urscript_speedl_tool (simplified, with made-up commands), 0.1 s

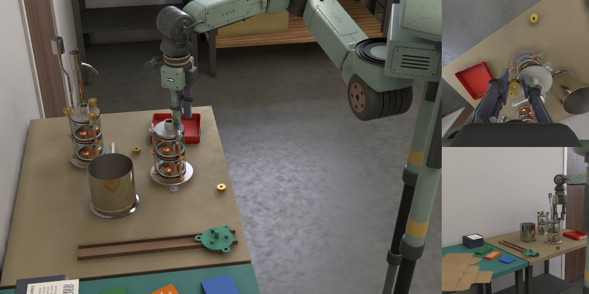R -105 856 1389, 0 100 0, -36 0 -93, 26. Base. Camera 1026, 0 57 82, 100 0 0

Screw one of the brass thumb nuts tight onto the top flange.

speedl(in_tool([-0.021, -0.030, 0.000, 0.04, -0.04, 0.00]), a=5)
rq_move(201)
set_base([0.000, 0.000, 0.00])
